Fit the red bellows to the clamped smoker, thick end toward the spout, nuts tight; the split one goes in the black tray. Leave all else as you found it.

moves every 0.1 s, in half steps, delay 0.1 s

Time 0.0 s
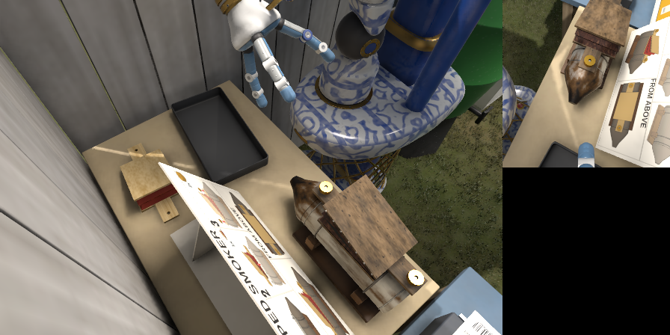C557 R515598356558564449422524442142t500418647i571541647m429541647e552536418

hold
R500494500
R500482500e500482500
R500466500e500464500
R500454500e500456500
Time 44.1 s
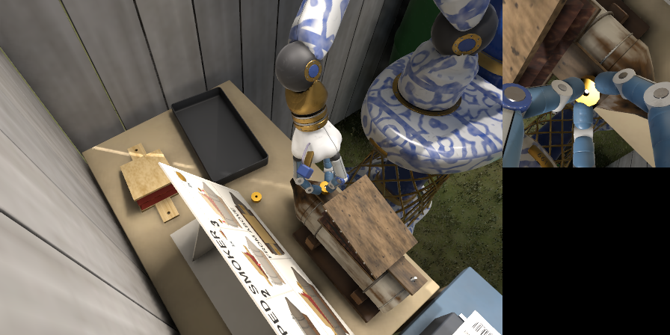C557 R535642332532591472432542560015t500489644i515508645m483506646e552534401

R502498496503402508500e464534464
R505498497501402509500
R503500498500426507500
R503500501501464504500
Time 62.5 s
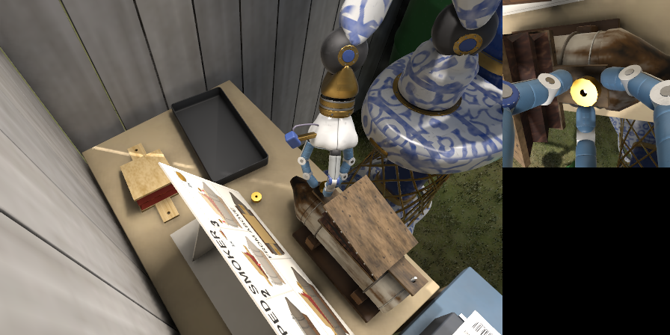C557 R535642332496590456510544589029t500478646i520511647m480511646e573522396

R501498494512552497500t500505500i494497500m501500500
R501498494509530499500t500501500i497499500
Rt500508496i488494494m512492494
Rt500515492i478488486m522486487
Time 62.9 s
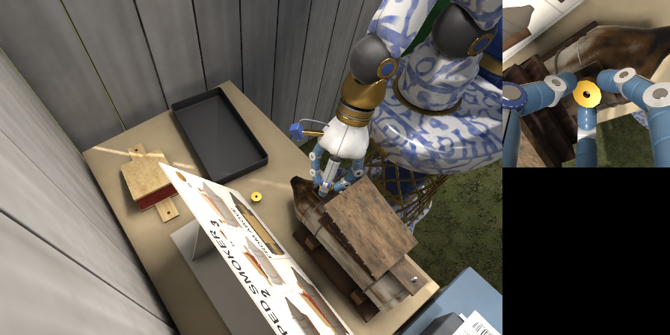C557 R535642332484593468543536583023t500482647i517509648m481511647e582519387

Rt500520489i472485480m528483481
Rt500512494i479490487m521489488
Rt500508496i479489487m521489488
R497502499498478501500i480490488
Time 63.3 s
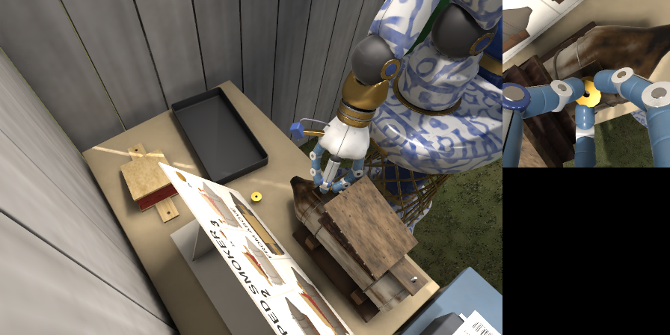C557 R535642332483593468543536583015t500490643i516507646m483509646e583519387

R497502499497444502500t500510495i477489486m523488486e457510536
R497502499494422502500t500512493i473487482m527486483
R497502499493410500500
R496502498494406499500
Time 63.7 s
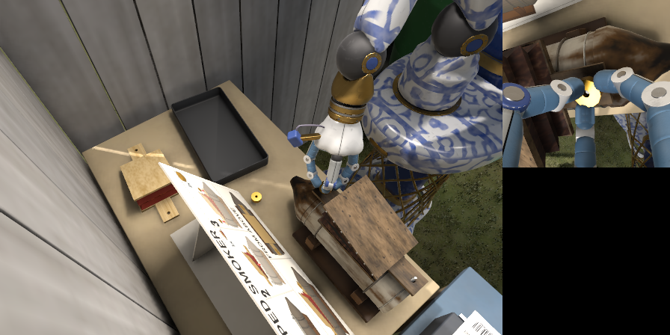C557 R535642332495592462512538592015t500490643i516507646m483509646e575521393

R496502498494404499500i473488482m526486483
R498502497496404498500
R498502494500406500500
R498502494501406502500
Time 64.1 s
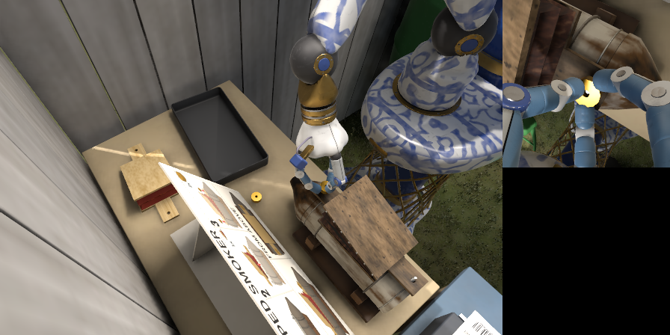C557 R535642332523591465450542576015t500490643i516506646m483508646e560528397

R501502494502404503500
R501502494502404506500t500513492i473489483e458534473
R504502495501406509500
R505502497500420507500t500508495i483493491m517492491
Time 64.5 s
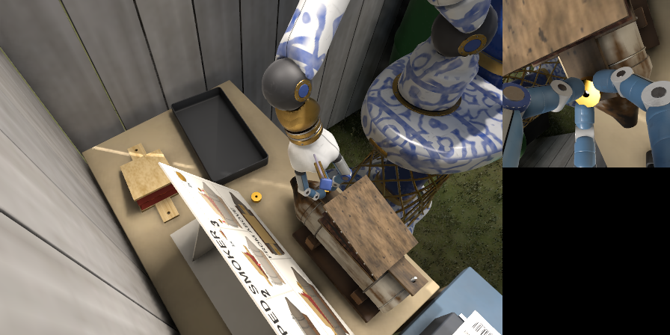C557 R535642332538592490411540524015t500489643i516506646m483508646e550536392

R503504498501456504500t500501500i497498499m503498499
R501504502501502497500t500499500i501500500m499500500
R496502505500550486500t500498501i502500500m500501500
R496502508497580478500t500497500i501500499m499501499e494502545
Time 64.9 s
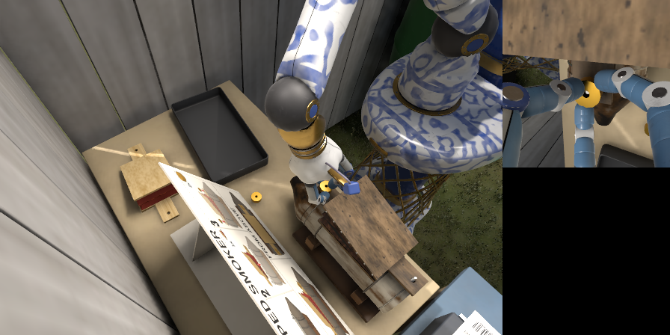C557 R535642332538593502408538495017t500489643i517507647m482509647e547538388

R497502509494592480500t500497500i501501499m498501499e508490558
R500500510493596486500t500496500i502502499m497501499
R501500509492596491500i502502500m498501500
R504500509495594496500m500500501
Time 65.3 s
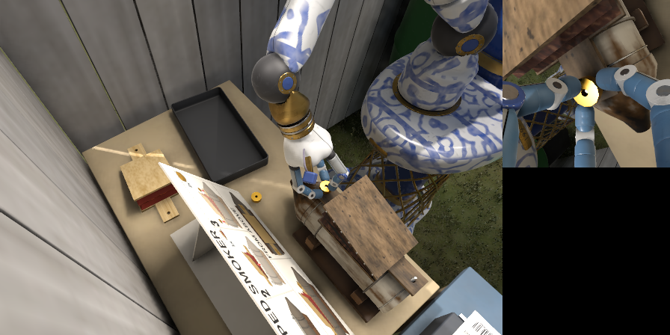C557 R534642332542586472429550549022t500486643i519508646m480510646e549536398

R507498507501594502500t500496502i501502501m501500501
R508498502507594503500t500495503i500502501m501501501
R509500499514594503500t500494503
R506502498517588500500t500500502i496499500m504499500
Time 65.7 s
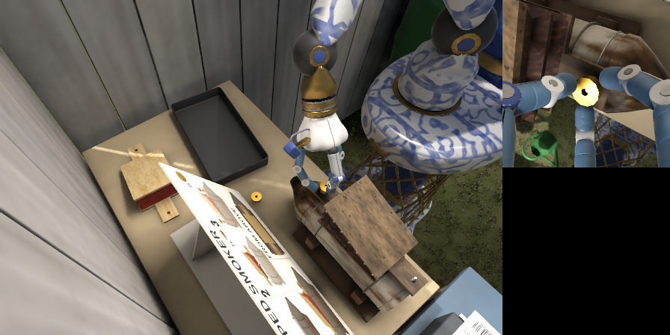C557 R535642332513587452479550584027t500481645i520510647m480511647e564526402

R505500497516574499500t500503501i495498500m505498500
R503498493515564497500t500504500i495498500
R500498493513554498500t500500499i495498500m499500500
R499498496507530500500t500505498i494497497m505495497
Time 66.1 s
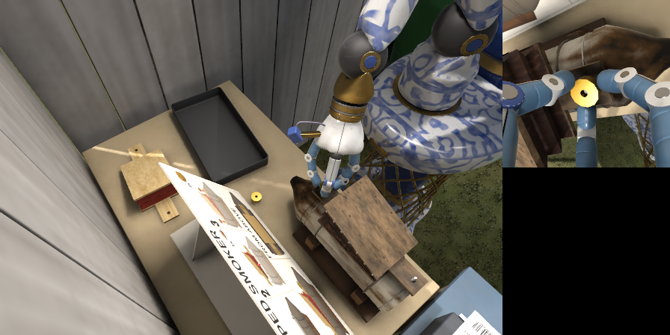C557 R535642332488592463531539587023t500481647i517509647m483511647e579520390

R499500498503510501500t500512495i484491491m516488491
R499500498t500519491i475486483m525484484
R499500498500490500500i477487485m524486485
R497500499498460501500t500517491i475486483m526485483
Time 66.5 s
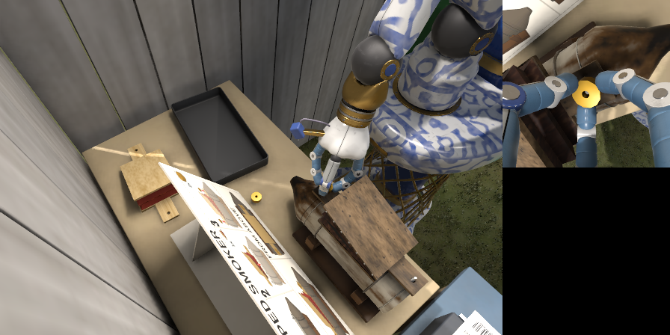C557 R535642332483593468544536582019t500484645i516509646m484510647e583519387

R494502499497430502500t500513493m526485483
R494502499494414502500e436520541
R496502498493408500500
R495502496494404499500
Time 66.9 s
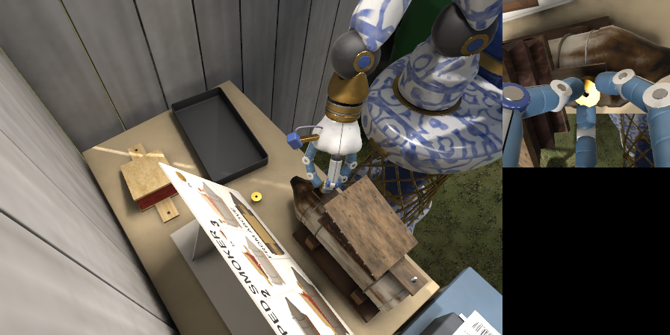C557 R535642332498592461504539592015t500489643i515509646m484509646e574521393

R497502495494404499500
R498502494497404499500
R500502493500404500500
R500502493502404503500
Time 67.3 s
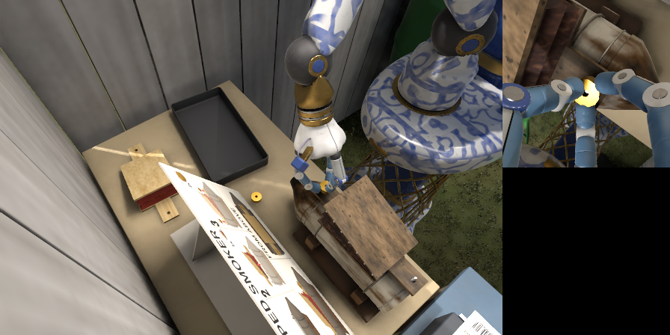C557 R535642332526591467444542571015t500489643i515508646m484509646e560528395

R503502493502404506500e453536474
R503502493502404506500
R504504495503406508500t500511494i479487487m524488486
R505504497502436506500t500505497i491494495m510495495
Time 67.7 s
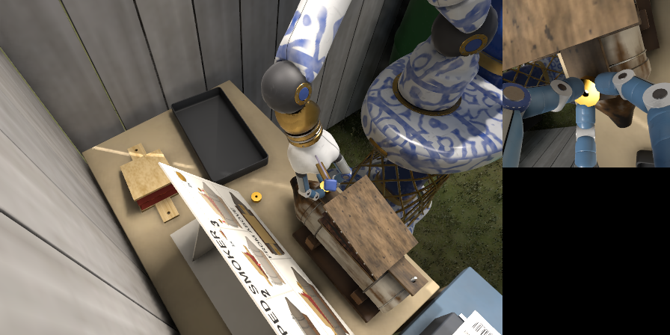C557 R535642332538592493409539517015t500489643i515509646m484509646e550536390

R504504499499478503500t500499500i501500500m500501500
R499504503499526491500i501500500m499500500
R496502505498568479500t500498501i501500500m499501500
R496502508494588477500t500497501i501500500e499496552
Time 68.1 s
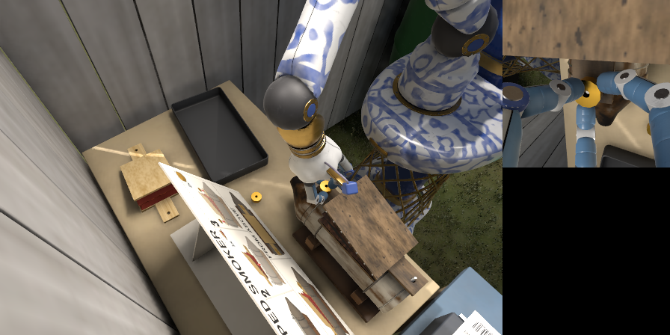C557 R535642332539592500408539500018t500489643i516510647m482510647e548538388

R498502511493594483500t500495500i503502499m498501499e514484560
R500500510492594488500t500495500m498501499
R503498508494594495500m499500499
R507498507499594498500t500496501i501501500m499500500
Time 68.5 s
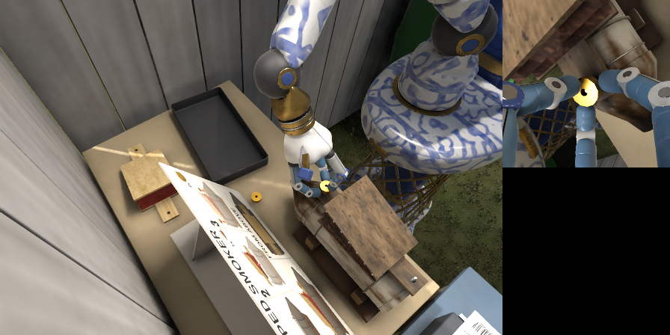C557 R534642332540586467434551555024t500484643i519511646m480511646e551534398

R509500506504594502500t500496503
R508500502509594503500t500495503i501500501
R508500497514592503500m501500500
R505500497517582500500t500503501i497498501m504498501
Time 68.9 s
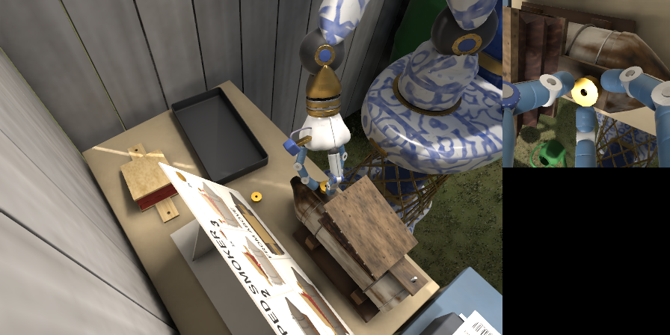C557 R535642332508587452487549586029t500479646i520512646m479511646e567524399

R504500495518568498500
R503498493515558497500t500505500i495498500m504498500
R501498494511542498500t500500499i495497500m499500500
Rt500502499i498499499m503498499
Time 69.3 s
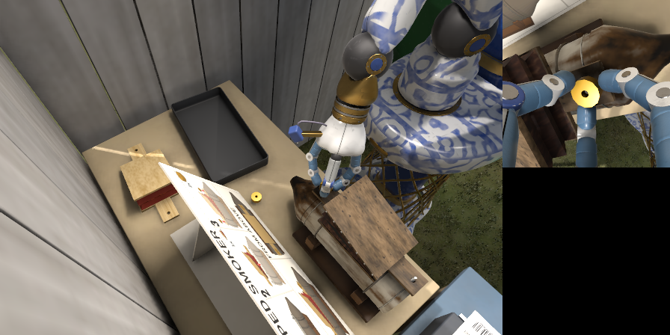C557 R535642332486593465536538585024t500481647i518510647m482511647e581519388

R499500498t500509496i487493493m513492493
Rt500517492i478488486m523486487
Rt500515493i480489488m521488488
R498500501498478501500i479489487m521488487
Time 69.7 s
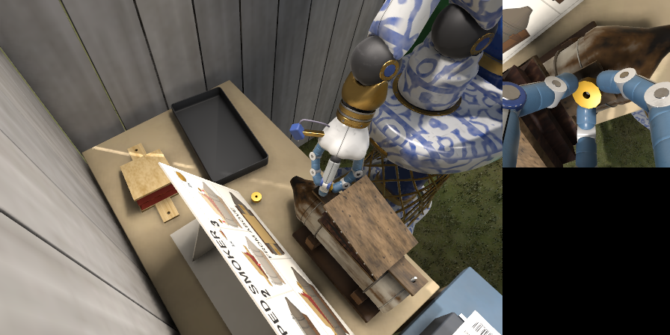C557 R535642332484593468543536583020t500484645i516509647m483510647e583519386

R497500502497444502500t500515492i477487485m524486485
R497502502494422502500t500513493i475486484m525486484
R496502501493410500500t500513493i475485483m526486483e432522539
R494502499493404500500m526486483
